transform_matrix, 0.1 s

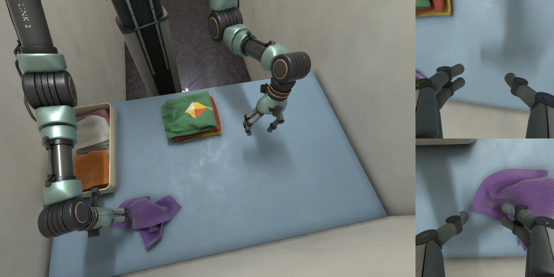R 562 -416 62, 0 0 -100, 29 96 0, 48, tips 0 -33 146, 12 33 147, -12 32 146. L 555 152 157, 17 -24 -96, 39 91 -16, 61, tips 0 39 146, 12 -38 147, -12 -38 147. Base. Camera 729 -149 760, -35 20 -92, 49 87 0
right matrix: -0.957 0.289 -0.004 0.562 0.289 0.957 0.002 -0.416 0.004 0.001 -1.000 0.062; gripper: 0.048; thumb: 0.000 -0.033 0.146; index: 0.012 0.033 0.147; middle: -0.012 0.032 0.146
left matrix: -0.907 0.386 0.170 0.555 0.343 0.909 -0.238 0.152 -0.246 -0.158 -0.956 0.157; gripper: 0.061; thumb: 0.000 0.039 0.146; index: 0.012 -0.038 0.147; middle: -0.012 -0.038 0.147
base: 0.000 0.000 0.000

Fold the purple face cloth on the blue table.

right matrix: -0.965 0.264 0.004 0.567 0.264 0.965 0.012 -0.415 -0.001 0.012 -1.000 0.057; index: 0.012 0.032 0.147
left matrix: -0.907 0.386 0.170 0.555 0.342 0.909 -0.239 0.152 -0.247 -0.158 -0.956 0.157; thumb: 0.000 0.040 0.146; middle: -0.012 -0.039 0.147
